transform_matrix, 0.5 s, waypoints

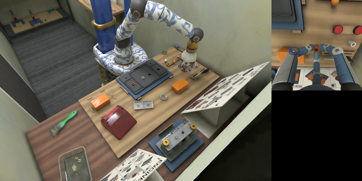R 484 185 843, -3 0 -100, 48 88 -1, 13, tips 0 -15 146, 12 7 146, -13 7 146. Base. Camera 878 -520 1574, -49 37 -79, 63 78 -2
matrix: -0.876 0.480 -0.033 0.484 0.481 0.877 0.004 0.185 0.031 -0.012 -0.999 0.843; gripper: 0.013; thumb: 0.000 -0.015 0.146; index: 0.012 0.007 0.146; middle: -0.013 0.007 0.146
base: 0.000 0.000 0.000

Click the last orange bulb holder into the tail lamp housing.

matrix: -0.867 0.498 -0.021 0.387 0.498 0.867 0.003 0.116 0.019 -0.008 -1.000 0.843; gripper: 0.000; thumb: 0.000 -0.008 0.143; index: 0.003 0.001 0.141; middle: -0.004 0.002 0.141
